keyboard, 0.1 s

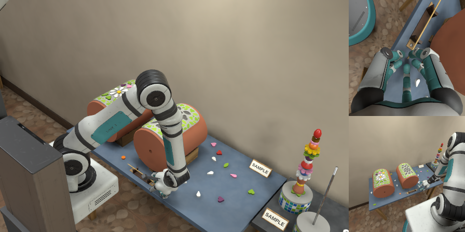R -9 1270 1157, -27 81 52, 83 -8 55, 24, tips 0 -20 147, 19 -6 146, 12 16 147, -12 16 146, -19 -6 146. Base. Camera 1298, 3 61 79, 100 -4 0

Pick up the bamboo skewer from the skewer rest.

> a5 w4
